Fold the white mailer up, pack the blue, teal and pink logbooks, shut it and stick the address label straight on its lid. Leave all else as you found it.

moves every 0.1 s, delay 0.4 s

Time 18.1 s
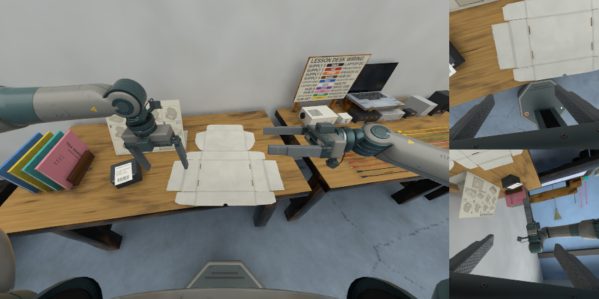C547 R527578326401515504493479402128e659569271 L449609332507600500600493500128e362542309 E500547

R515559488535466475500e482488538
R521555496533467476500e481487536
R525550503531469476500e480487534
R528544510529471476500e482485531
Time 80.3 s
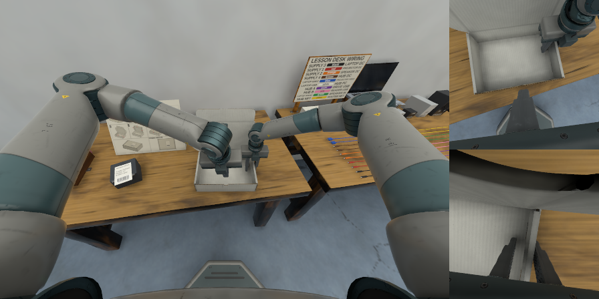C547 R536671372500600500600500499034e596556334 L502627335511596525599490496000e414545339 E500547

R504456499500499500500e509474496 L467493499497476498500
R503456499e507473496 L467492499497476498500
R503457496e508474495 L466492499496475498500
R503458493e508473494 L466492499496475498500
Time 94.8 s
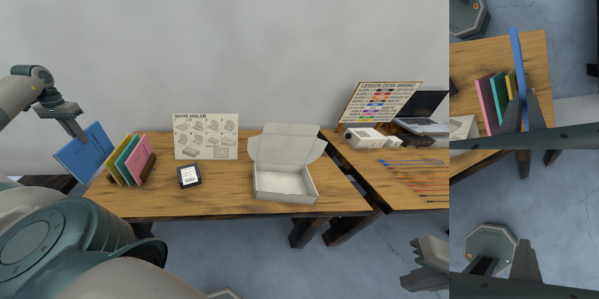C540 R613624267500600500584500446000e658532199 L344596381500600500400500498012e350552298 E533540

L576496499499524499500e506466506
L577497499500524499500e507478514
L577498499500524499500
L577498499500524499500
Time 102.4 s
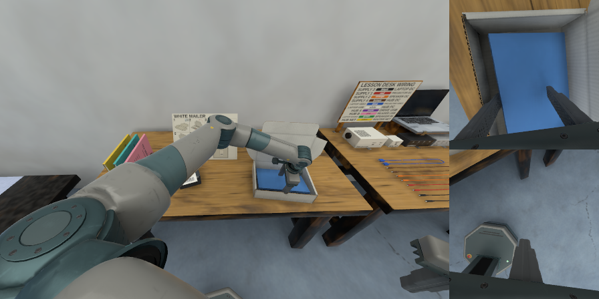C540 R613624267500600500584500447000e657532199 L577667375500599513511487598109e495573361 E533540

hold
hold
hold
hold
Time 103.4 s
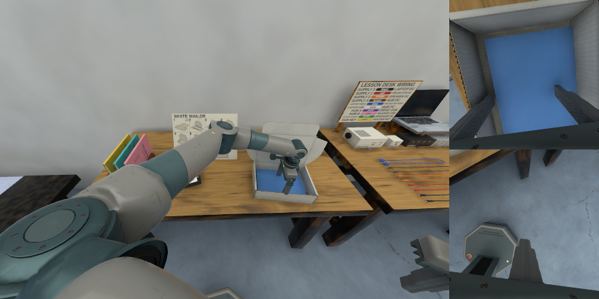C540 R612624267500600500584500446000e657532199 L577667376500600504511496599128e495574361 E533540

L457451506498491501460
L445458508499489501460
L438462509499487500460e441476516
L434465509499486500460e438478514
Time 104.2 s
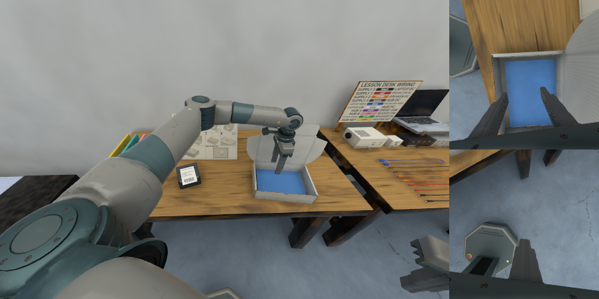C540 R613624267500600500584500447000e657532199 L556631379501600500496500600043e471555370 E533540

L430472509500486501500
L429475508499486501500
L428478507499485500500
L428480507499484500500
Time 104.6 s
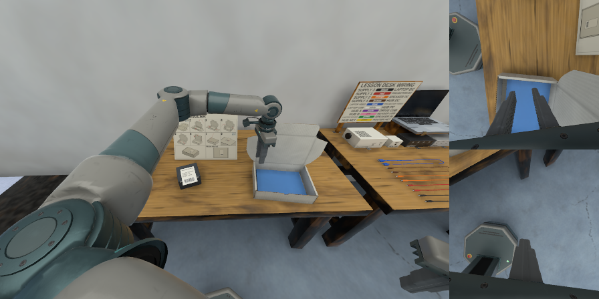C540 R613624267500600500584500447000e657532199 L535622382500600501481499598034e450549372 E533540

L427483506500483500500e438494484
L427486505500482501500e440494481
L426489505500482501500
L426490504499482501500
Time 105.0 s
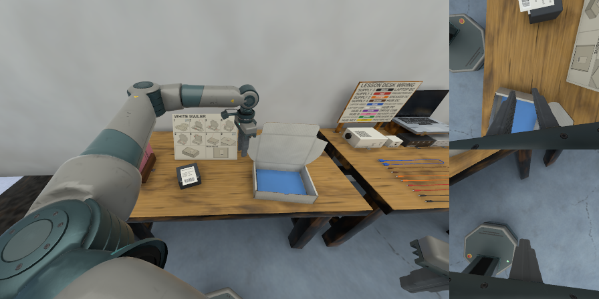C540 R613624267500600500584500446000e657532199 L516615385500600500468500595034e428546369 E533540

L425491504499482501500
L425492504499482500500
L425492504500482501500
L426492505500482501500
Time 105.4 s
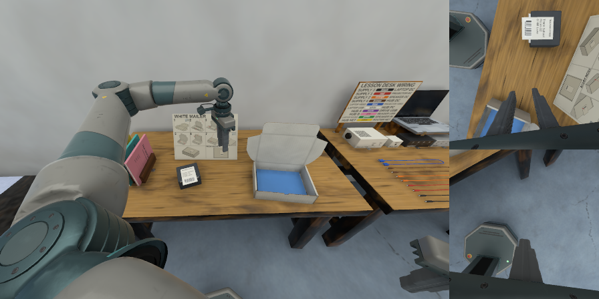C540 R613624267500600500584500446000e658532199 L493610387500600500450500587034e408545363 E533540

L426492506500482501500
L426493507500482501500
L426494508500482500500
L426495509500482500500
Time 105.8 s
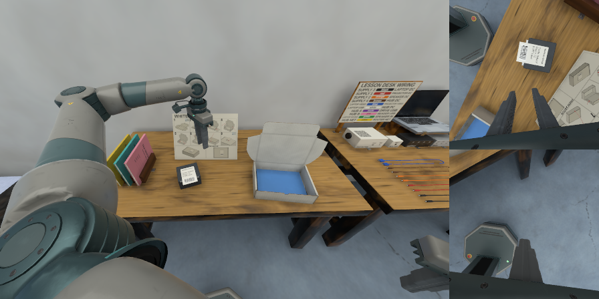C540 R613624267500600500584500447000e658532199 L469608389500600500434500575034e390547352 E533540

L427496510500482501500
L427497511500482501500
L427497512500482501500
L427498514500482501500
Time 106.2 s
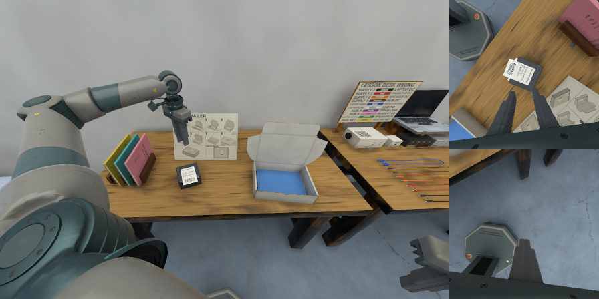C540 R613624267500600500584500446000e658532199 L446606392501600500420501561034e376550341 E533540

L427498514500482501500
L427499515501483501500
L427499515501482501500
L427499515501482501500
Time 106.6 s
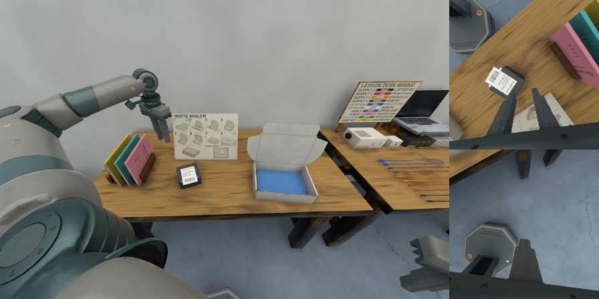C540 R613624267500600500584500446000e658532199 L423605396501600499410501544034e368552331 E533540

L427498515501482501500
L427498515500482501500
L427499515500482501500
L432499515500483501500
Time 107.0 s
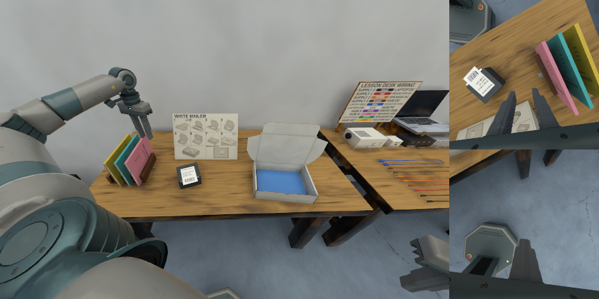C540 R613624267500600500584500447000e658532199 L400605401501600499403501525034e363553325 E533540

L451499510501488501500
L472498505
L489498501
hold
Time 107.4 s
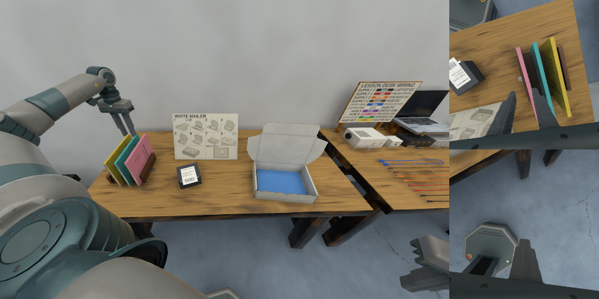C540 R613624267500600500584500446000e658532199 L377605407501600499400501506034e363553325 E533540

hold
hold
hold
hold
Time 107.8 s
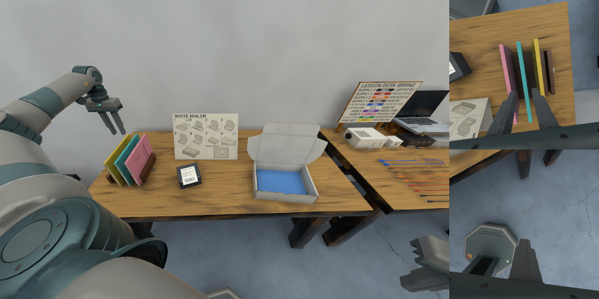C540 R613624267500600500584500447000e658532199 L367605409501600500400501497034e363552325 E533540

L502498499
hold
hold
hold
hold
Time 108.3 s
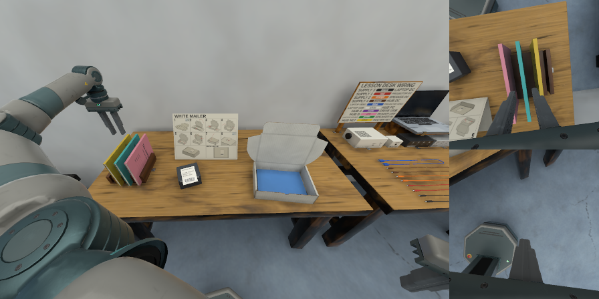C540 R613624267500600500584500446000e658532199 L367605409500600500400500497034e363552325 E533540

L500517498
L500535498
L500549498
L500552498
L500549498
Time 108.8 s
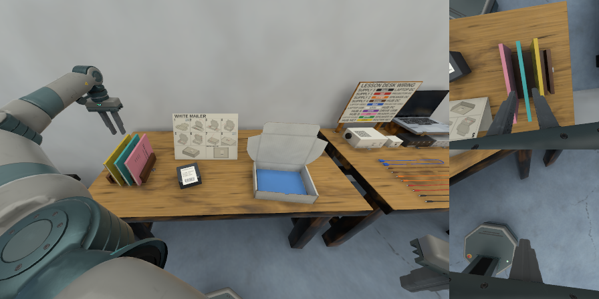C540 R613624267500600500584500446000e658532199 L368605409500600500400500498034e363552325 E533540

L500545498
L500541498
L500537499
L500526499
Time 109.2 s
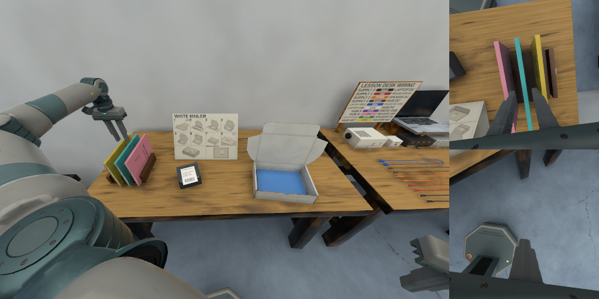C540 R613624267500600500584500446000e658532199 L368620409500600499400500498034e363553324 E533540

hold
hold
hold
hold
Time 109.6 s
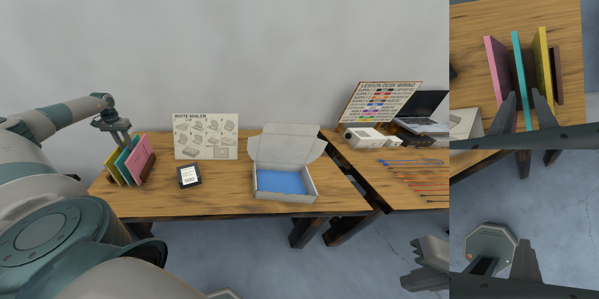C540 R613624267500600500584500447000e658532199 L368634409500600499400500497034e363554325 E533540

L500499498500500500466
hold
hold
hold
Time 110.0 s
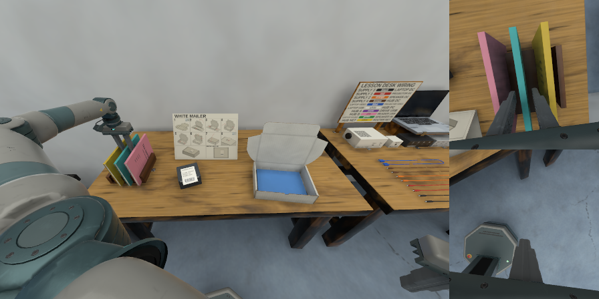C540 R613624267500600500584500447000e658532199 L368636409500600500400500497034e363554325 E533540

hold
hold
L501483493
L501467486
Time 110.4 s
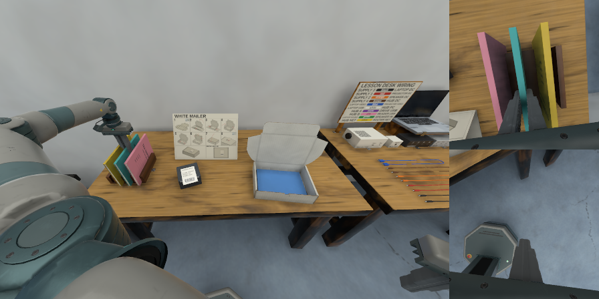C540 R613624267500600500584500446000e658532199 L367636409500600500400500497012e363554325 E533540

L501452478
L502444471e483497472
L502441463e481499468
L502441458e482501466
L502441454e483502465
L501442453
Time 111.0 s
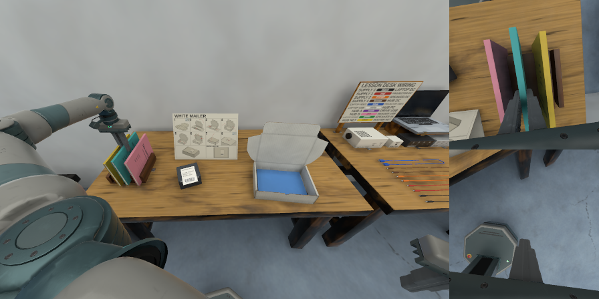C540 R613624267500600500584499447000e658532198 L368627405500600500400500497012e360553318 E533540

L502442452
Re500499501 L504443453e488488469
L512449458500503500500e491480473
L522457466500507500500e494474479
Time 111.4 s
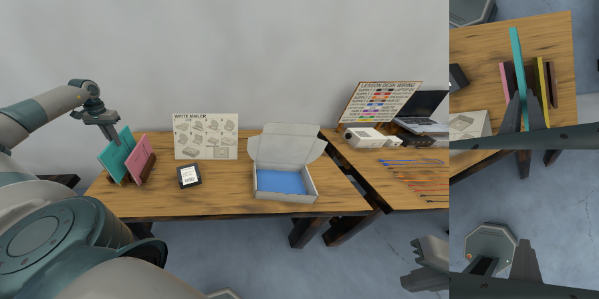C540 R613624267500600500584500446000e658532199 L368610392500600500400500498012e354553308 E533540

L537470477500513500500e499470491
L551482487500519500500e503469501
L562491495499523500500e507473513
L567495498499525499500e510483523
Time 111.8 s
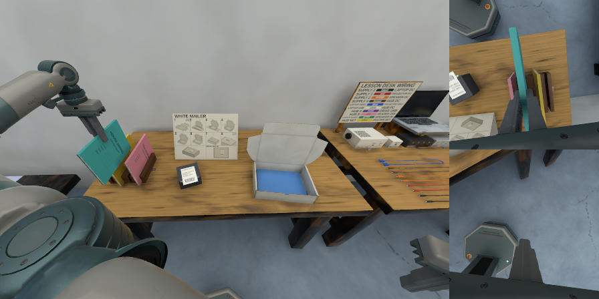C540 R613624267500600500584500446000e658532199 L370593379500600500400500499012e351549299 E533540

L569497499499525499500e512498532
L569498500500525499500
L569498500500525499500
L569498500500525499500
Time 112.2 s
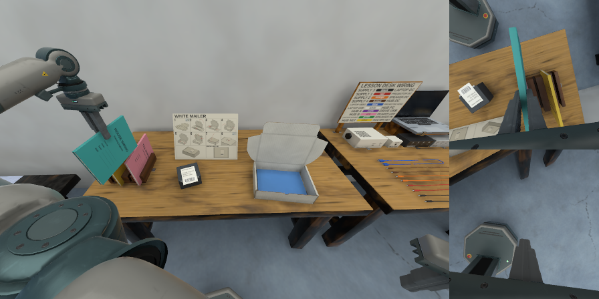C540 R613624267500600500584499446000e658532199 L385587375499600500402499519012e352540301 E533540

L569498499500525499500
L569498500500525499500
L569499500500525499500
L569500500500525500500
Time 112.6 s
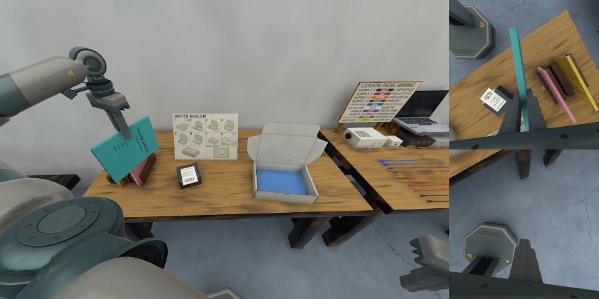C540 R613624267500600500584499447000e658532199 L406588375499600500411499545012e357543313 E533540

L570501500500525500500
L570502501501525500500e547521555
L570504502502523500500e550517551
L570506502504521500500e550508546
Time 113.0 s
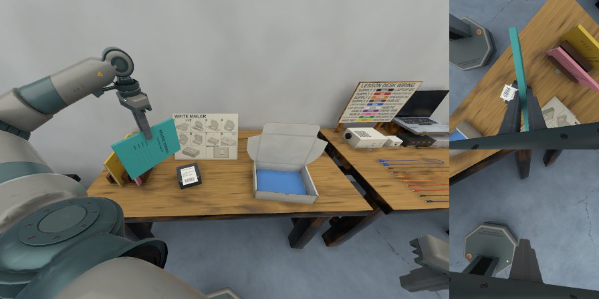C540 R613624267500600500584499446000e658532199 L428588376500600500426500567012e366550329 E533540

L570508502505519501500e549500542
Re500501502 L571509503506518501500e549492537
Re500500502 L571511504506517501500e550487535
L571512505506517501500e552491533
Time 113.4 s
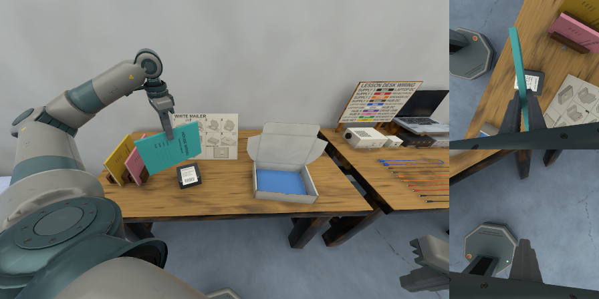C540 R613624267500600500584499446000e658532199 L450589376499600501447499584012e381556345 E533540

Re500499501 L571513505506517501500e555492531
L571514505506518500500e558494529
L571514505506517501500e558495526
L571514505507517501500
